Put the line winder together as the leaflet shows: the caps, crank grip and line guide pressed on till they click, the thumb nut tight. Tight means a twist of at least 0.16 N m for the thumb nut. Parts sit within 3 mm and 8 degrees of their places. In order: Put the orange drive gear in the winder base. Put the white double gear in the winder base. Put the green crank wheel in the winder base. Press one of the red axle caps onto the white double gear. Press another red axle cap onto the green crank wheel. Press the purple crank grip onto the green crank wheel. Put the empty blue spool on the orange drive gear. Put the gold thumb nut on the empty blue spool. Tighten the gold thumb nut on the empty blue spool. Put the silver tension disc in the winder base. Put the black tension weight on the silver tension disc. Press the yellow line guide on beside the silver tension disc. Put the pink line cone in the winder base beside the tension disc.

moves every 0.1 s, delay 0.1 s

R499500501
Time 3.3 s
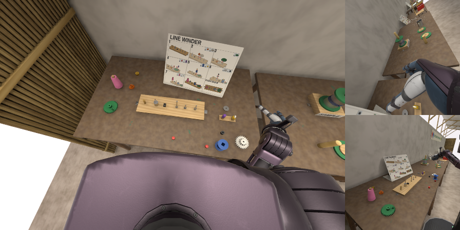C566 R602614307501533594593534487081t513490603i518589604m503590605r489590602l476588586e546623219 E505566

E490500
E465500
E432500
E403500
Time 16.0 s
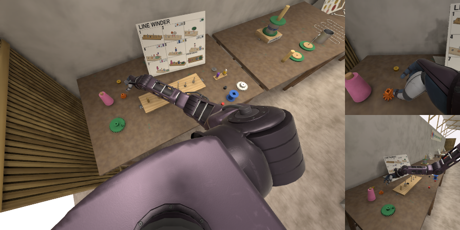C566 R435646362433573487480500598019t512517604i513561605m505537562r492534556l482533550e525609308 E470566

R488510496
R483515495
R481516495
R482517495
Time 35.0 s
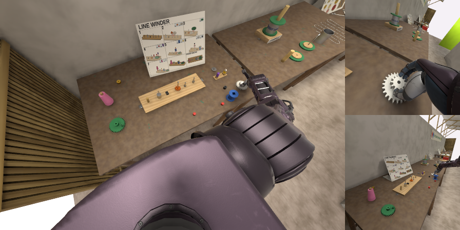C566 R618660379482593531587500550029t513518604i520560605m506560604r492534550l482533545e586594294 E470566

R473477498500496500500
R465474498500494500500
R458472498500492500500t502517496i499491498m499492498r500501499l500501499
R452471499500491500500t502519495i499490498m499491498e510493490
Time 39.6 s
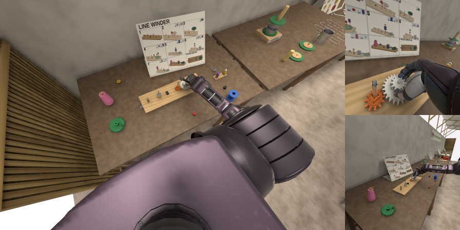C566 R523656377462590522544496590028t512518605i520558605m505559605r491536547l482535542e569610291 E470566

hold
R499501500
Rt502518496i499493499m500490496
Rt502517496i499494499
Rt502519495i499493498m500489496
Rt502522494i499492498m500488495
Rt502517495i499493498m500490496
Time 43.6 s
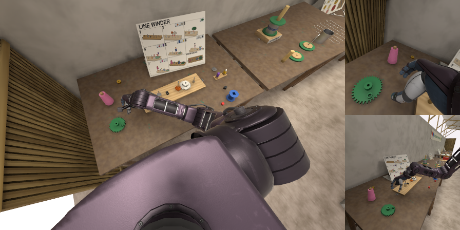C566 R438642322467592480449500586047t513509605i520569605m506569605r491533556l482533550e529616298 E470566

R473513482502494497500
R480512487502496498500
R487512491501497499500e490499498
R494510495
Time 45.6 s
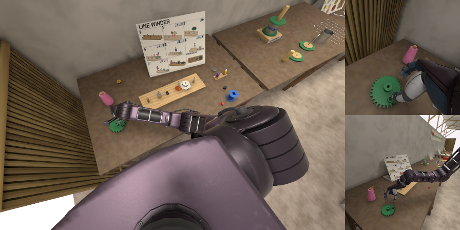C566 R426651314472594481445501584043t513512605i520568605m506568605r491533556l482533550e519617293 E470566

R492515492500511500500t500499500i500499500m499500500r500500501l500500501
R495517495500509500500t500508499i500495500m500496499r500500499l501500500
R497517498500506500500t500497500i500499500m500500501r500500501l501500501
R498515499i499500500
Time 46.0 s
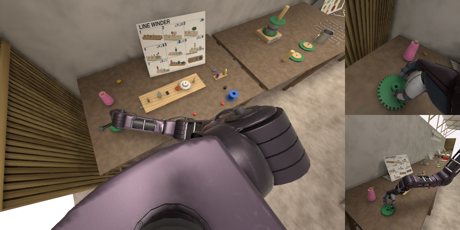C566 R423658311469594486459501591032t513518604i520563605m505563605r491534555l482533550e513619285 E470566

R498512499i500501500
R499509499i500501500
R500505499
hold
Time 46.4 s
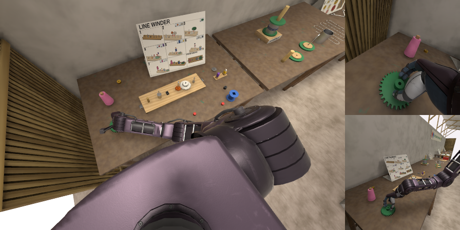C566 R422662311469594486460500592036t513515604i520564605m505564606r491534556l482533550e513619284 E470566

hold
hold
Rt500505500i500495500m500494499
hold
Ri500495500m500494499
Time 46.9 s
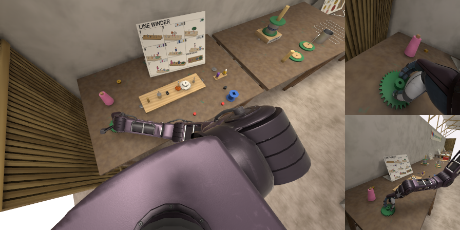C566 R422662311469594486460500592035t513515604i520563605m505563606r491534556l482533550e513619284 E470566

Rt500504500i500495500m500495500
Ri500495500m500496500
Rt500503500i500495500m500496500
Rt500503500i500495500m500495500
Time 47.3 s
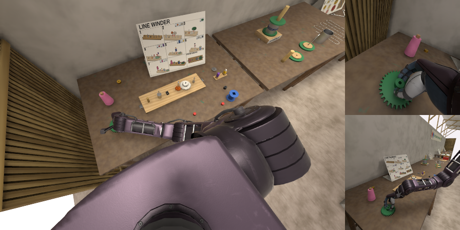C566 R422662311469594486460500592023t513521604i520556605m505556605r491534556l482533550e513619284 E470566

Rt500501500i500495500
Rt500503499i500498499m500499499r500500499
Rt501513497i499495498m500496498r500500498l500500498
Rt502521494i499492497m499493497
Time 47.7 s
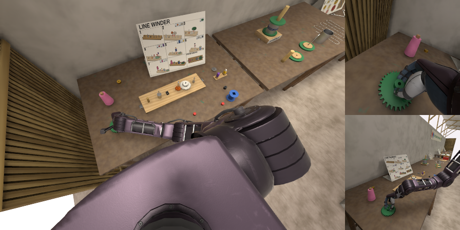C566 R422662311469594486460500592020t513521604i520553605m505553605r492534556l482533550e513619284 E470566

Rt502522492i498490496m499491496r500500497
Rt502522493i498488497m499489496l501500498
Rt502521493i498488496r500500498
Rr500500498l501500498
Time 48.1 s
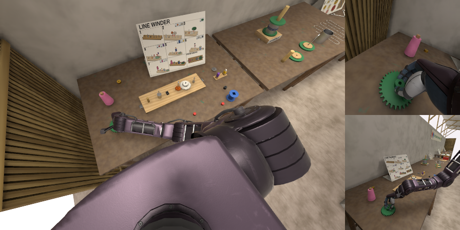C566 R422662311469594486460500592016t513524604i520553605m505553605r492534553l483533548e513619284 E470566

Rr500500498l500500498
hold
Rr500500498l500500498
R500495500
R501489501
R505483506r500501498l500501499
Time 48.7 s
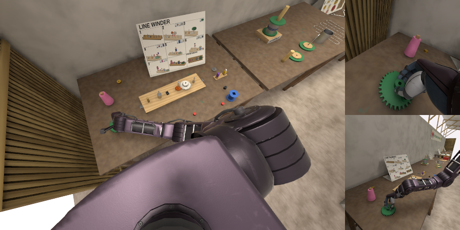C566 R422660311469594486460500592016t513523604i520552605m504552605r492534550l482533544e513619284 E470566

R510481512500501500500e510499512
R516478519500502500500e514498515
R519475523500503500500e516497517
R523471527500504500500
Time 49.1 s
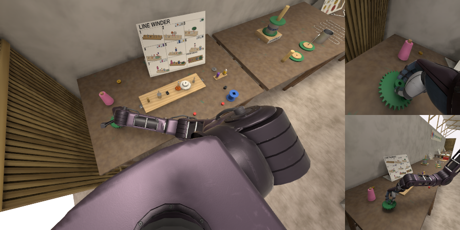C566 R427653316469594487462500592016t513523604i520552605m504552605r492535548l482534544e516619288 E470566

R525469529500504500500
R528469533500505500500r500501499l500501499e521491526
R530472535500505500500e524487532
R532476537500506500500e525486530
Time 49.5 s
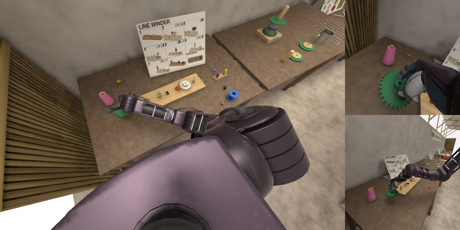C566 R437642328468594489467500594016t513523604i520552605m504552605r492535548l482534543e523617295 E470566

R532480537500506500500
R529484534500505500500
R526489529500504499500
R521493523500504499500
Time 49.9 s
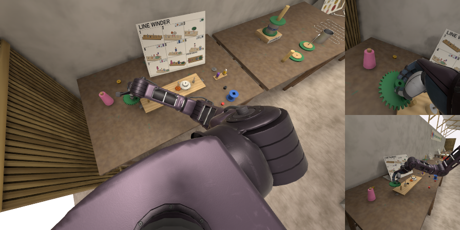C566 R450635343467594491475500597016t513523604i520552605m504552605r492536547l482535543e534611306 E470566

R516495518
R509497510501502500500
R503498504
hold
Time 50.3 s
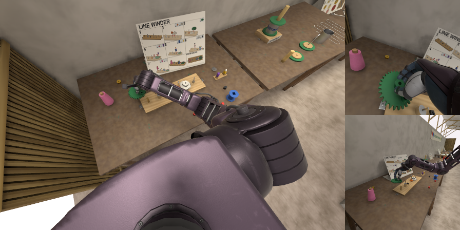C566 R454633348467594492477500597016t513523604i520552605m504552605r492536547l482535543e536610307 E470566

hold
hold
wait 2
B494494500
B484485500
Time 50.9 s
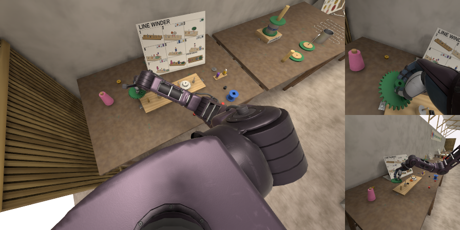C566 R454633348467594493478500597016t513523604i520552605m504552605r492536547l482535543e536610307 E470566

B472474500
B464466500
R505498498 B458461500
B457459501
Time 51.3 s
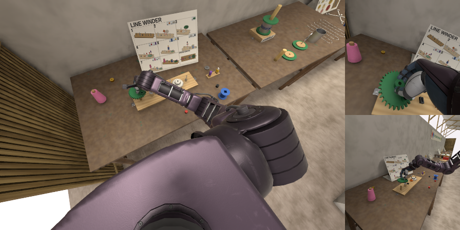C566 R455633348467594493478500597016t513523604i520552605m504552605r492536547l482535543e534610308 E470566

B459461501
B465467500
B473475500
B484485500
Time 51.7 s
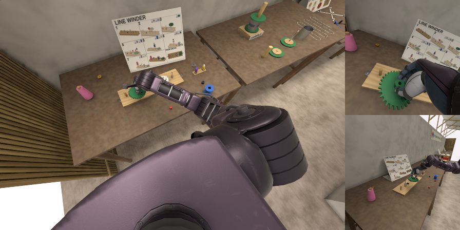C566 R453633348467594493478499597016t513523604i520552605m504552605r492536547l482535543e535610308 E470566

hold
hold
hold
hold
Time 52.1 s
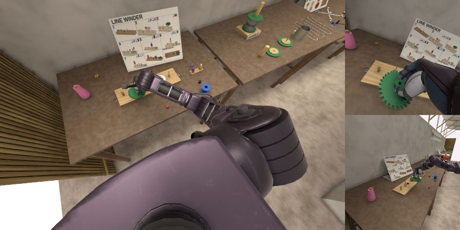C566 R454633348467594493478500597016t513523604i520552605m504552605r492536547l482535543e536610307 E470566

hold
hold
hold
hold
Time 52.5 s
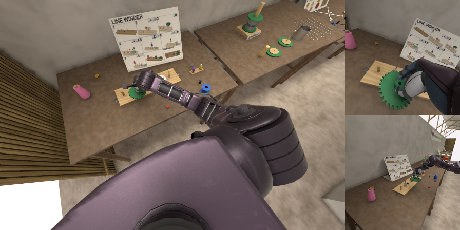C566 R454633348467594493478500597016t513523604i520552605m504552605r492536547l482535543e536610307 E470566

hold
hold
R508498508500501500500
R517497518500503500500
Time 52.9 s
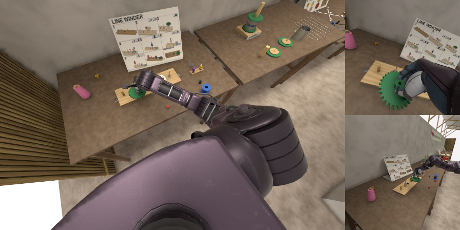C566 R455633349467594493478500598016t513523604i520552605m504552605r492536547l482535543e537610307 E470566

R527496530500505500500
R533496537500506500500
R537497542500507500500
R539499544500507500500
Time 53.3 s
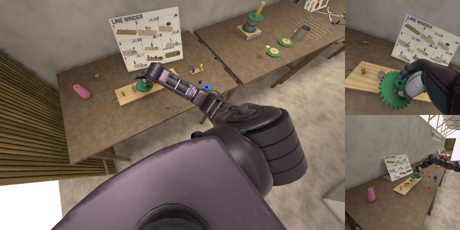C566 R467632362466594495485500599016t513523604i520552605m504552605r492536547l482535543e544607311 E470566

R540500545500507500500
R540501546501507500500e518485512
R539503544501506500500
R538506542500505499500
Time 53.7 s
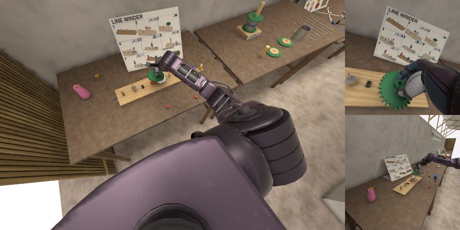C566 R480633378466594498493500600016t513523604i520552605m504552605r492536547l482535543e549603313 E470566

R534509537500505500500m500489495
R528512531501504500500
R522515525501504500500
R517517519
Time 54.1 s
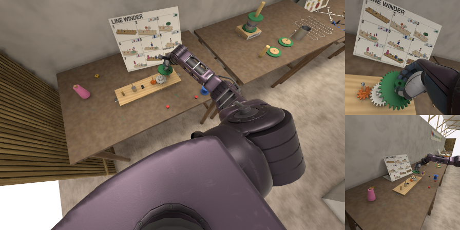C566 R493637393466594500499500600016t513523604i520552605m504552605r492536547l482535543e551598317 E470566

R511517511
R506514505
R502508502
R500503500500501500500
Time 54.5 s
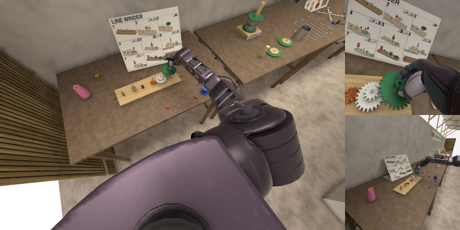C566 R497643397466594500500500600016t513523604i520552605m504552605r492536547l482535543e550599317 E470566

R499499499
hold
hold
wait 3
R500498498
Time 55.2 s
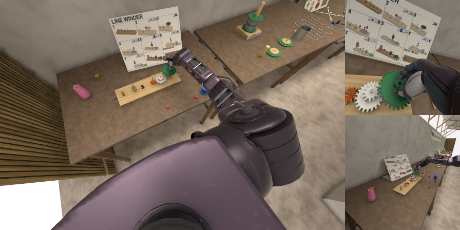C566 R496643397466594500501500600016t513523604i520552605m504552605r492536547l482535543e550599317 E470566

hold
hold
hold
R499500499500500499500
R499502500499499498500
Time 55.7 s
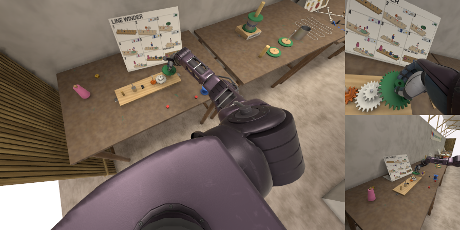C566 R497643397466594500501500600016t513523604i520552605m504552605r492536547l482535543e550599317 E470566

R499503500499498497500
R499504499
R500506498
R500506498500500499500
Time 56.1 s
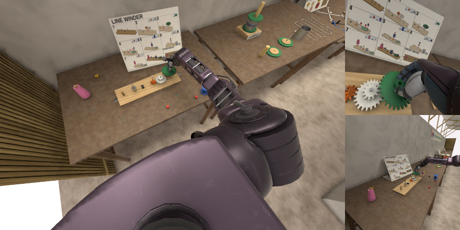C566 R496645397469595498499501600016t513523604i520552605m505552605r492536547l482535543e549598318 E470566

R500506499
R499505499
R499506499
R499506498
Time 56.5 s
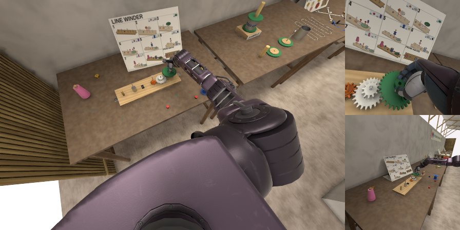C566 R497647397469595498499501600016t513523604i520552605m505552605r492536547l482535543e548599318 E470566

R500506498
R500505498
R500505499
R499505499
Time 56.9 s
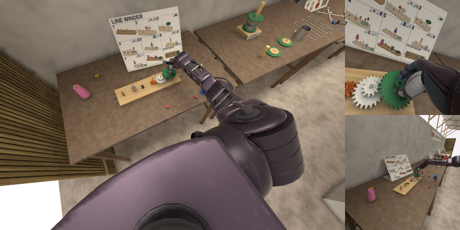C566 R497650397469595498499501600016t513523604i520552605m505552605r492536547l482535543e547599317 E470566

R500506499
R500506499
R500505498
R500504498
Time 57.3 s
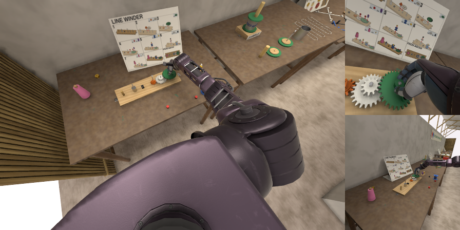C566 R497652397469595498499501600016t513523604i520552605m505552605r492536547l482535543e546600317 E470566

R500503499
R499503499
hold
hold
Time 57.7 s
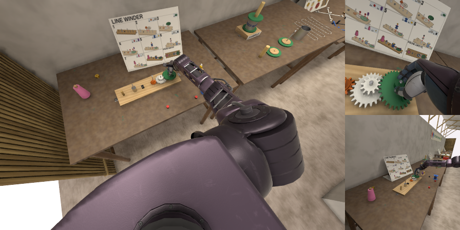C566 R497654397469595498499501600016t513523604i520552605m505552605r492536547l482535543e545600317 E470566

hold
Rt500511497i498494498m500494497
R500498499t500499500i500499500m500499500
Rt500498500i500502500m500502500
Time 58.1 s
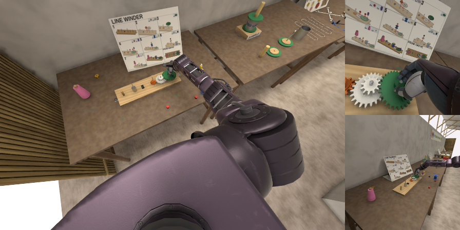C566 R497654397469595498499501600017t513523604i520552605m505552605r492536547l482535543e545600317 E470566

Rt500496500i501504500m500505500
Rt500492500i500511500m500511500r500500501l500500501
Rr500498503l501498502
Rt500497500r500499505l500498504
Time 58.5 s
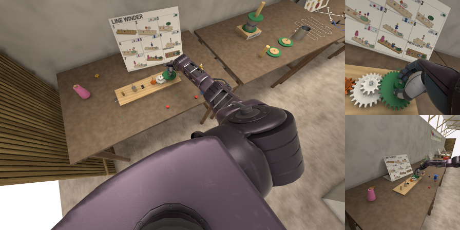C566 R497654397469595498499501600030t513517605i520560606m505560605r492535548l482535543e545600317 E470566

Ri500502500m501502500r500499503l500499503
R500494499r500500502l500500502
R501486498r500500502l500501503
R502482492500501501500
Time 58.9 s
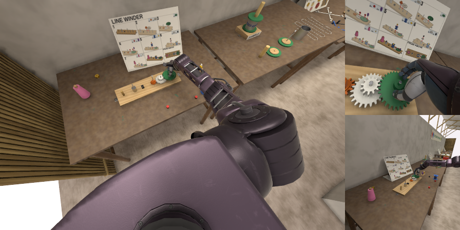C566 R497653397469595498499501600036t513515604i520564606m505564605r492534552l482533547e546600317 E470566

R504484482500501503500l500500502
R506487468500501505500r500500502
R507490455500502507500
R508493446500503509500l500500501e543510466
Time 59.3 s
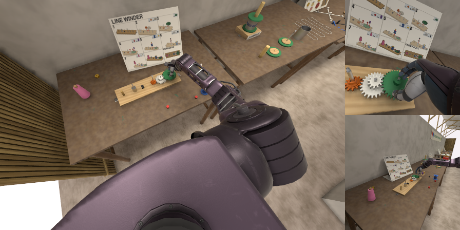C566 R498647389465594499501501600036t513515604i520564606m506564605r492534554l482533549e554601313 E470566

R508496443501503510500r500500501l501499501
R509498441501503510500
R509501442501503510500
R508504444500503509500
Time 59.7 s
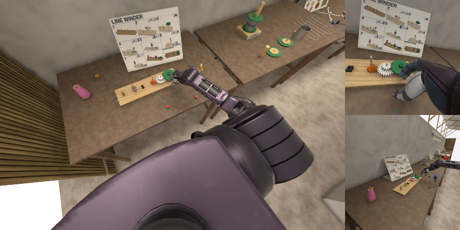C566 R502645365452588503506500600036t513515604i520564606m506564605r492534555l482532550e572607295 E470566

R507507446500503507500
R506509451500502505500
R506510457500502504500
R505511464500502503500
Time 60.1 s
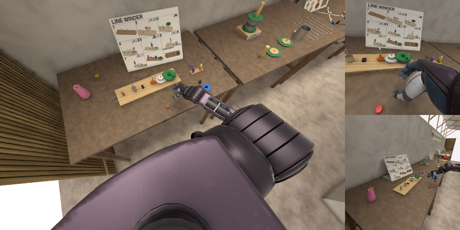C566 R504648349446584505509500600036t513515604i520564606m506564605r492534555l482532550e577609282 E470566

R503511470500501502500
R500512480500501501500
R497513490500500501500
R496510497
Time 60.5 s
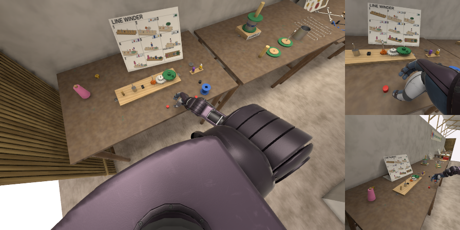C566 R506652339444583506511500599036t513515604i520564606m506564605r492534555l482532550e579610269 E470566

hold
R498502500
hold
hold
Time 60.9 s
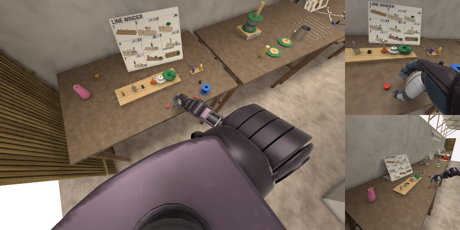C566 R505654338444583505510500599036t513515604i520564606m506564605r492534555l482532550e578611268 E470566

R499499500
hold
Rt500499500i499501500m500499499
Rt500493501i498508501m499489494
Rt500484501i496517501m499478481
Rt500478499i494520499m500475465
Rt500481498i495517497m499484467
